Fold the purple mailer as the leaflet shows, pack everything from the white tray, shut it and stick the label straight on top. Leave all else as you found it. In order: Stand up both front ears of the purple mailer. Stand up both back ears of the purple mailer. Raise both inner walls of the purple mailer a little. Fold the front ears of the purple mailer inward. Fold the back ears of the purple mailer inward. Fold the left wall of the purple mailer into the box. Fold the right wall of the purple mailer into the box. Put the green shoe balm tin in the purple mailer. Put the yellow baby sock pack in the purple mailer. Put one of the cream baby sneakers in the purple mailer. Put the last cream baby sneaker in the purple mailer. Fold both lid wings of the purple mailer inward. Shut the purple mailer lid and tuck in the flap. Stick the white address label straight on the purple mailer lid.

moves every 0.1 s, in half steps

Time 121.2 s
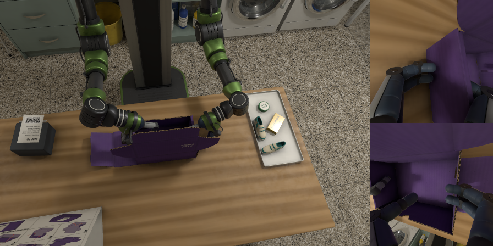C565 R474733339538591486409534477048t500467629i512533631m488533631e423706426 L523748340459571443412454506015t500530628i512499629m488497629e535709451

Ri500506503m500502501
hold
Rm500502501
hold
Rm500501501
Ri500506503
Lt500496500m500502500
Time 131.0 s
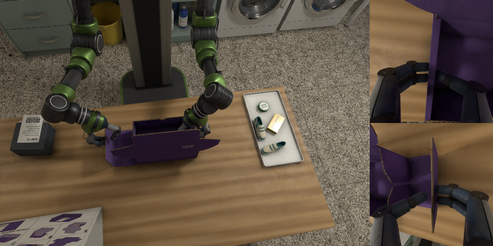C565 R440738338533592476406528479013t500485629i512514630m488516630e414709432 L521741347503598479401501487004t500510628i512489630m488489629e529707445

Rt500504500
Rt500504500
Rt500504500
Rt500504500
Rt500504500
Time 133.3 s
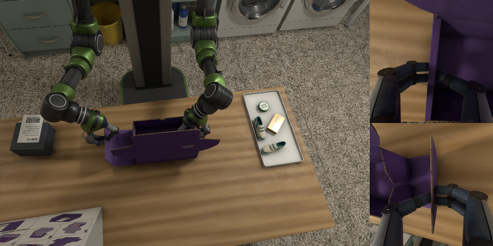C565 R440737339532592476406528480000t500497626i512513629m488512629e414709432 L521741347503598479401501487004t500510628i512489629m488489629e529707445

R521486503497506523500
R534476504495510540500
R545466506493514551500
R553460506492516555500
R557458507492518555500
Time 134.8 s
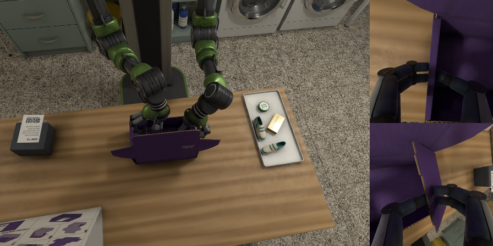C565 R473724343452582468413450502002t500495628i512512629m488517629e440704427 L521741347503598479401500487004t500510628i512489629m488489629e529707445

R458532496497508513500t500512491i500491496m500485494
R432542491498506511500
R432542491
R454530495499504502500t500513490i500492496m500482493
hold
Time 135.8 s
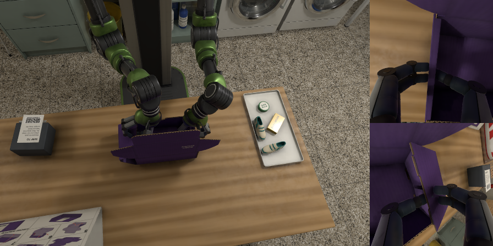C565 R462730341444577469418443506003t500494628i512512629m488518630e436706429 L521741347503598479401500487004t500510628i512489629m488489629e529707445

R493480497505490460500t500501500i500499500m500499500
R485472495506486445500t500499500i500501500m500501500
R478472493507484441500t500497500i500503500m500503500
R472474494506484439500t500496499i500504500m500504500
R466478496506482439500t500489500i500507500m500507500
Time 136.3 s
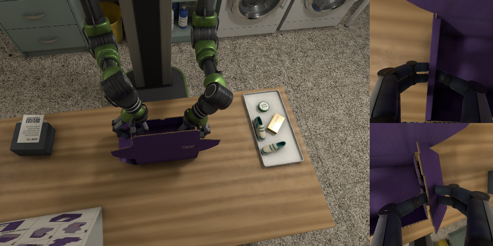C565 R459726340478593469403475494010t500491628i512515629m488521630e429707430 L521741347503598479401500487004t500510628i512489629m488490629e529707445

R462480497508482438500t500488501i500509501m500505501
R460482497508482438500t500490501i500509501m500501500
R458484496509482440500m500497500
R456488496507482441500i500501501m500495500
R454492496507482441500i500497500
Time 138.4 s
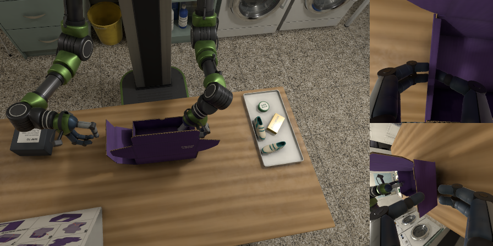C565 R432722335573567483431572488024t500479629i512520630m488520630e405705424 L520741347503598479401500487004t500510628i512489629m488490629e529707445

R514580507
R523606509500502500500
R531608509
R544576512
R558536511
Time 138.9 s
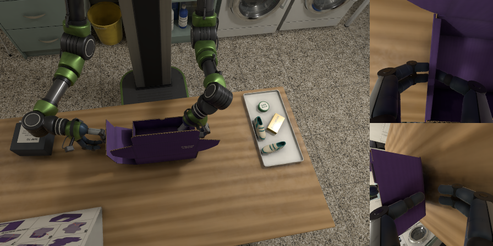C565 R436740336573566483432572489024t500479629i512520630m488520630e406706426 L520741347503598479401500487004t500510628i512489629m488489629e529707445

R564494512
R564470510
R566460509
R568460509
R570464510
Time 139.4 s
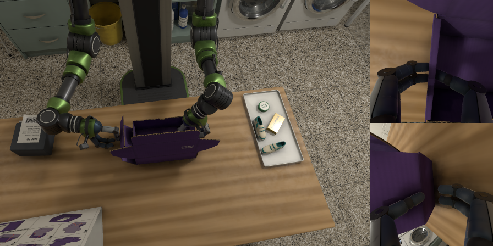C565 R449736337572567482431572489023t500480629i512520630m488520630e411708431 L520741347503598479401500487004t500510628i512489629m488490629e529707445

R571470512
R566478511t500499501
R560490511
R551506507496500501500t500498501
R540520503491500504500
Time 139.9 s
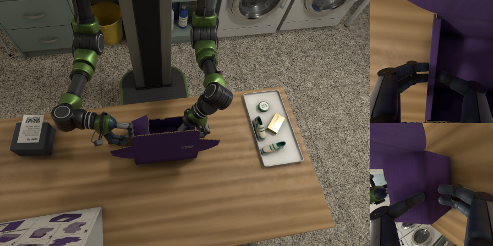C565 R461732339572567482431572489023t500480629i512520630m488520630e414709433 L520741347503598479401500487004t500510628i512489629m488489629e529707445

R528538497483500508500
R519550492476500510500
R511558487470500513500
R507562484469500516500
R505550488477500514500t500503499i500499500m500499500
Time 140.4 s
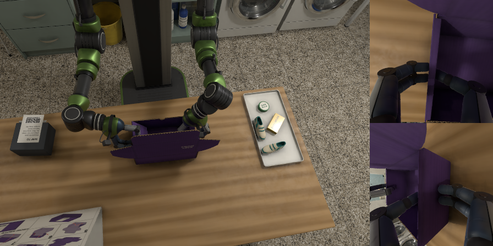C565 R465740337568568472427564478028t500475631i512520630m488520630e416710435 L520741347503598479401500487004t500510628i512489629m488490629e529706444

Rt500507497i500497499m500497500 Lt500487493i500515491m500514491
Rt500510495i500495498m500495499
Rt500512494i500495498m500495499
hold
Rt500510495m500495500
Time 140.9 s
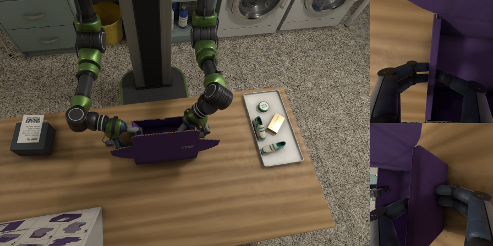C565 R465743336565569468424560474024t500476629i512516629m488519628e416710436 L520741347503598479401500487004t500511628i512490629m488490629e529706445

Rt500509496m500496501
hold
R500508498498500500500t500514493i500496498m500493499
R499510494495500503500t500520489i500491496m500488497
R498510490491502506500t500520488i500491495
R497508488488502509500i500491496
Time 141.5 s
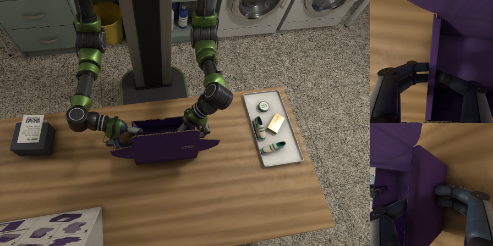C565 R465744336563569466423557472018t500480628i512514627m488517627e416710436 L520741347503598479401500487004t500511628i512489629m488490629e529707444

R499508486488500509500m500489498
R499508486486500510500t500515491
R497508486488500509500
R498510492491502506500t500516492i500493498m500491499
R499510494495502503500
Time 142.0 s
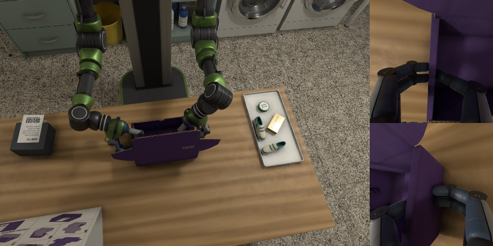C565 R465744334558571460419549468013t500482626i512510626m488514627e417710436 L520741347503598479401500487004t500511628i512489629m488490629e529706444

R499512496494502501500
R499514494494502501500t500515492i500494498m500491499
hold
R499516494496502501500
hold
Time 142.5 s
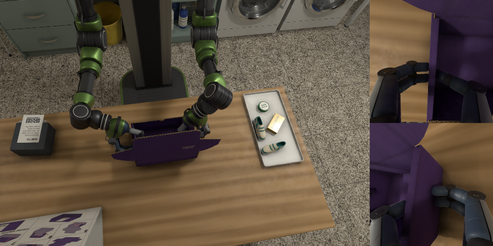C565 R465744333556571457417546468010t500483627i512509626m488512626e417710437 L520741347503598479401500486004t500511628i512489629m488490629e529706444

Rt500515491m500491497
hold
hold
R500520498
R502526500
R502532501
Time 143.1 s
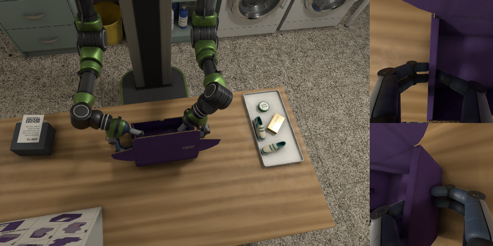C565 R465745333556570456417545467009t500483627i512508625m488511625e417710438 L520741347503598479401500486004t500511628i512489629m488490629e529706444

R503536503
R501542506
R502544508i500497501m500494501
R504542509
hold
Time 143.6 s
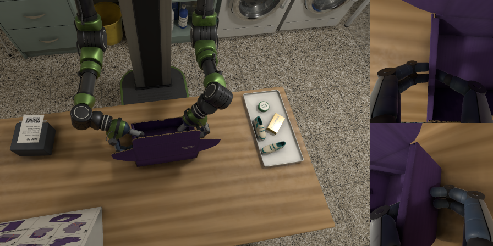C565 R465746333556570455417545467008t500483627i512507623m488510623e417710438 L520741347503598479401500486004t500511628i512489630m488490629e529706444

hold
hold
hold
R504538507501500498500
hold
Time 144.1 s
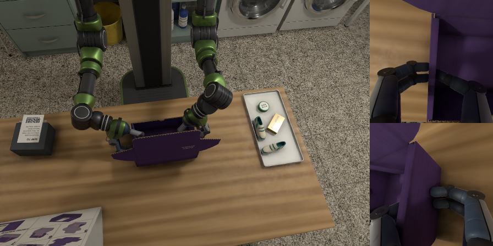C565 R465747333555571456417545468009t500483627i512507623m488510623e417710437 L520741347503598479401500486004t500511628i512489630m488490629e529706444

hold
R502538508500500502500t500514492i500499503m500495503
R500538508499500506500t500513493m500496503
R497538507498500509500
R497536507498500509500i500499502
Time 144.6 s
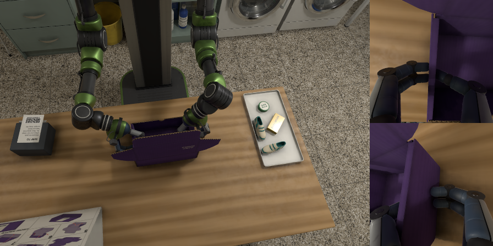C565 R464747333553572456416543468009t500483627i512507624m488510623e417711438 L520741347503598479401500486004t500511628i512489629m488490629e529706444

hold
hold
Rt500512494i500499501m500497502
hold
hold
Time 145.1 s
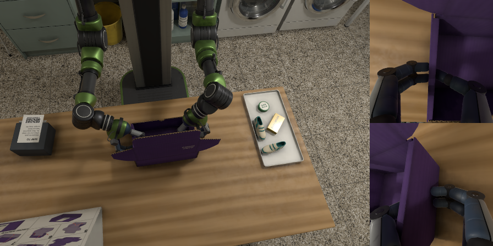C565 R464747333551574456414540468009t500482627i512508626m488509625e417710438 L520741347503598479401500487004t500511628i512489629m488490629e529706444

hold
hold
hold
Lt500486492i500515490m500513493
hold
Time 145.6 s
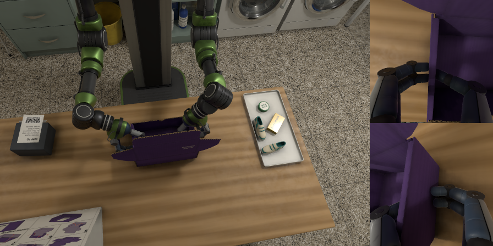C565 R464748333551574456414540468009t500482627i512508626m488510625e417710438 L520741347503598479401500487004t500511628i512489629m488490629e529706444

hold
Rt500507497m500498501 Lt500492496i500509495m500507496
Rt500501500i500499500m500499500 Lt500499500i500501500m500501500
Rt500499500i500501500m500501500 Lt500501500i500499500m500499500
Rt500498500i500503500m500503500 Lt500503500i500497500m500497500
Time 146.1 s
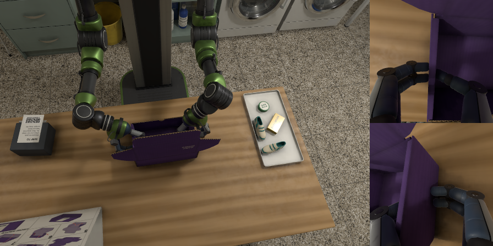C565 R464748333551574456414541468010t500481628i512508626m488509625e417710438 L520741347503598479401500487005t500512629i512489630m488490629e529706444

Rt500497499i500505500m500504500 Lt500504500i500496500m500496500
R499528504t500494500i500512502m500510502 Lt500507500i500492500m500492500
Rt500486505i500520504m500517504 Lt500517500i500485501m500485501
Rt500485506i500518504m500517505 Lt500518500i500483501m500482501
Rt500487506i500513503 Lt500513501
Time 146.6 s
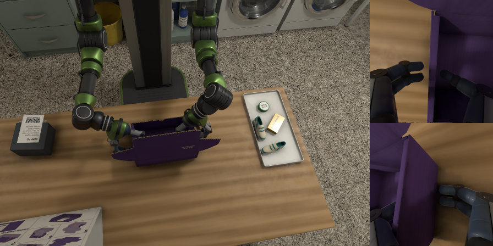C565 R464749333551574457414541469037t500468630i512522629m488521628e417710437 L520742347503598479401500487028t500524629i512478630m488479630e529707445

Rt500492503m500510502 Lt500506500
Rt500497502i500503501m500511503
Ri500502500m500513503
R499520506t500503500m500514503
R499512506t500505500m500515504
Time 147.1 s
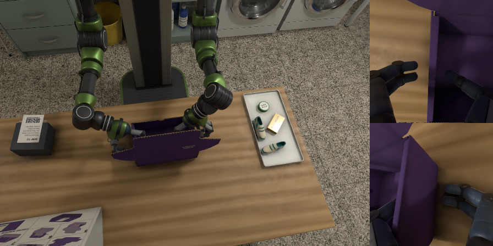C565 R464748333551574457414541468055t500457635i512532630m488527629e417710438 L520742347503598479401500487048t500533629i512468631m488468630e529707445

R499502506t500506499m500515504
R499492506496500501500t500506499m500514503
R501482506501502504500t500505499
R503470505513506513500t500504499
R507452511520508522500t500502498 L499488502500498500500
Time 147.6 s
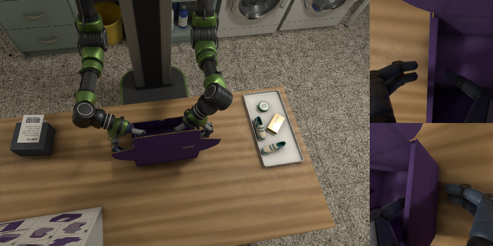C565 R464746334548577458413539470054t500464633i512532630m488540632e418711439 L520742347503598479401500487048t500533629i512468631m488468630e529707445

R504432518521508530500t500503496m500494499 L501468504500496500500
R498414527516504531500m500491498 L503446503500494500500
R492398535509500531500 L505430505498494500500
R489406533502498526500t500500499 L511418514496494499500
R491436525m500498500 L521410530491496498500
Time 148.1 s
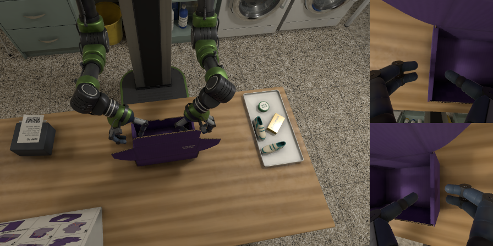C565 R463729339529589464406521475048t500467629i512532630m488533630e420710436 L521730348504597478401500483048t500533629i512468631m488468630e529706444

L525418537491498498500
R499488506 L519446530494498499500
L510474518
hold
hold
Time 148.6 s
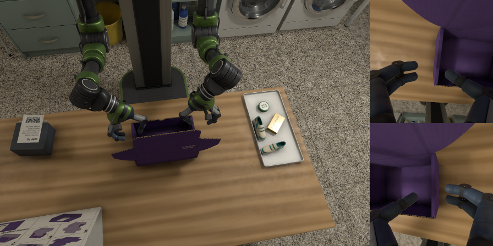C565 R463726340528589464405519475048t500467629i512532630m488532631e420710436 L524721352504597475402500482048t500533629i512468631m488468630e530707446

hold
hold
Lt500501502i500498502m500499502
Lt500510510i500490509m500491509
Lt500525516i500476515m500476516
Lt500534514i500465514m500465514
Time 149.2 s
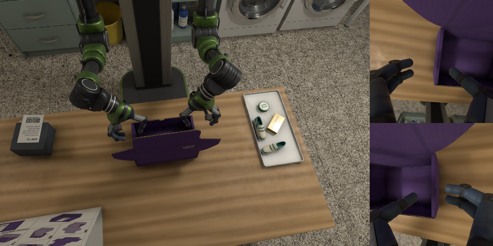C565 R463726340528589464405519475048t500467629i512532630m488532631e420710436 L524721352504597475402500482080t500549642i512452643m488452643e530707446

Lt500528508i500469507m500469507
hold
Lt500509499i500493499m500492499
Lt500505499m500497500
Li500499500
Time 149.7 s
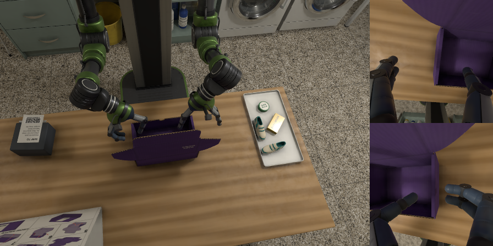C565 R463726340528589464405519475048t500467629i512532630m488532631e420710436 L524721352504597475402500482126t500574645i512427646m488426646e530707446

R483496508497496503500 L520494508500496498500t500492500i500508500m500509500
R448488523487490507500 L560484519498490499500t500488500i500513500m500513500
R412480535478482511500 L600476530496482499500t500488500i500512500m500512500
R391474544470478513500 L626470538496478499500t500489500i500511500m500511500
R382474548468476514500 L635470542496474499500t500489500i500512500m500512500
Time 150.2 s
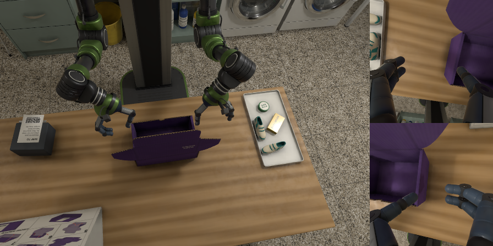C565 R450723345527586456407510464048t500467629i512532630m488532631e417711441 L540718356507596473404500473101t500560646i512442647m488442647e533708448

R380474549469476516500 L638474546497474497500t500489500i500512500m500512500
R397478541473480515500 L637482548497472497500t500490500i500510500m500510500
R432484526482486510500 L636492554497472497500i500505500m500505500
R466492514 L634502561497472497500t500499500m500502500
L631512568495472497500t500495500i500505500m500504500
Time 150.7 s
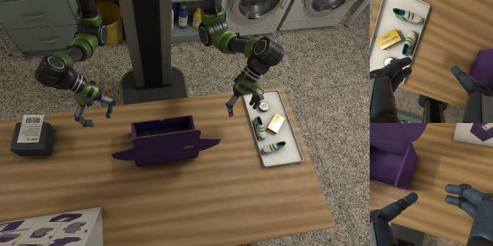C565 R434720350526581447411498454048t500467629i512532630m488532631e414713448 L567716367514595473410500456080t500549646i512453647m488452647e540708453

L628522573495474497500t500485499i500512500m500512500
L623530578495474497500t500498500i500502500m500502500
L620536581497474497500t500503500i500497500m500498500
L616538582497472497500
L599534571497476497500
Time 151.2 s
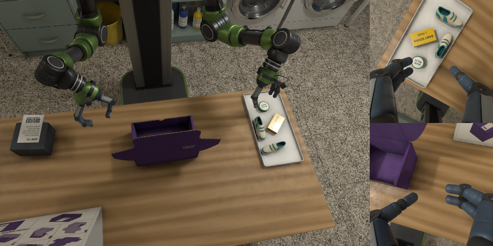C565 R434720350526581447412498453048t500467629i512532630m488532631e414713448 L592722382520594473420500440075t500547646i512455647m488455647e542710462

L565522548
Lm500499500
hold
hold
hold
hold
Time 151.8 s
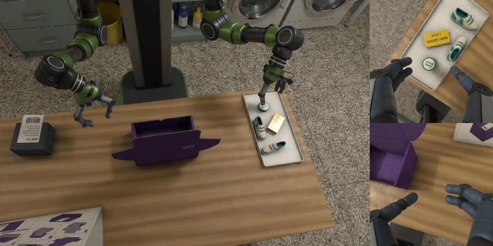C565 R434720350526581447412498453048t500467629i512532630m488532631e414713448 L598724386522594474423500436076t500547646i512454647m488454647e543711465

hold
hold
L498498500
R497498503
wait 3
L503526505
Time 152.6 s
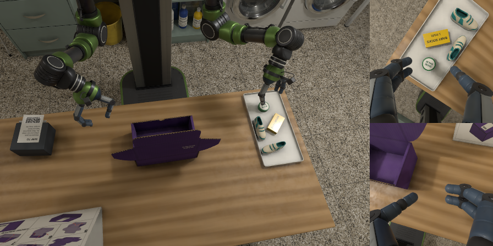C565 R434720350526581447412498453048t500467629i512532630m488532631e414713448 L598724386522594474423500436076t500547646i512454647m488454647e543711465

L506552507
L506572509
R500500502 L504574509
L502570508
L501566506
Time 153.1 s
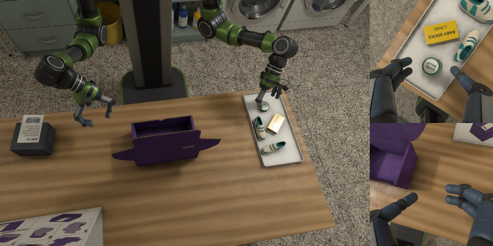C565 R434720350526581447412498453048t500467629i512532630m488532631e414713448 L599738387522594474423500436076t500547646i512454647m488454647e539712468

L501562504
L499558502
L499540502
hold
hold
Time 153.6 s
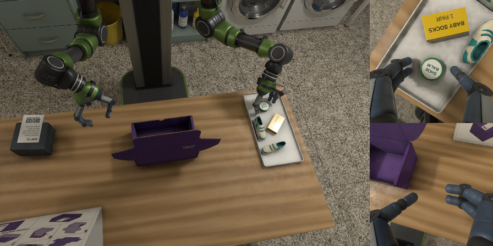C565 R434720350526581447412498453048t500467629i512532630m488532631e414713448 L599747388522594474423500436076t500547646i512454647m488454647e537712470

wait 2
Lt500497500i500504500m500504500
Lt500496500i500505500m500505500
hold
Lt500496500i500505500m500505500
Lt500495500i500505500m500505500
